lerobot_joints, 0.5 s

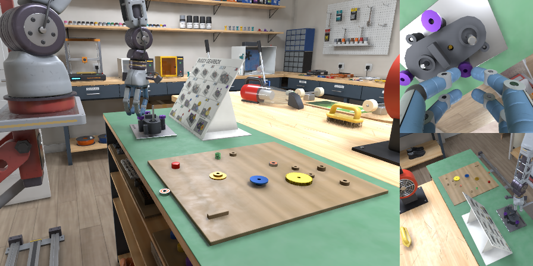R joints -23 27 144 15 14 134, 498 136 83, -9 3 -100, -57 -82 3, 14, tips 18 -15 146, 18 14 147, -18 15 147, -18 -15 147. Torso joints 520. Base. Camera 287 -894 289, 40 88 -27, 91 -41 0
{"j1.pos": -23.2, "j2.pos": 27.4, "j3.pos": 143.5, "j4.pos": 14.8, "j5.pos": 13.6, "j6.pos": 133.8, "grip.pos": 11, "thumb_x.pos": 18.3, "thumb_y.pos": -15.1, "thumb_z.pos": 146.4, "index_x.pos": 18.4, "index_y.pos": 14.5, "index_z.pos": 146.8, "middle_x.pos": -18.4, "middle_y.pos": 15.0, "middle_z.pos": 146.8, "ring_x.pos": -18.4, "ring_y.pos": -14.7, "ring_z.pos": 146.7, "t1.pos": 519.9, "forward.pos": 0.0, "left.pos": 0.0, "turn_left.pos": 0.0}

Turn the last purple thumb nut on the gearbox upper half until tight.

{"j1.pos": -24.6, "j2.pos": 27.3, "j3.pos": 144.0, "j4.pos": -7.8, "j5.pos": 14.1, "j6.pos": 91.5, "grip.pos": 11, "thumb_x.pos": 18.2, "thumb_y.pos": -15.9, "thumb_z.pos": 146.8, "index_x.pos": 18.4, "index_y.pos": 14.8, "index_z.pos": 146.9, "middle_x.pos": -18.4, "middle_y.pos": 14.8, "middle_z.pos": 146.7, "ring_x.pos": -18.4, "ring_y.pos": -14.6, "ring_z.pos": 146.8, "t1.pos": 519.9, "forward.pos": 0.0, "left.pos": -0.1, "turn_left.pos": 0.0}
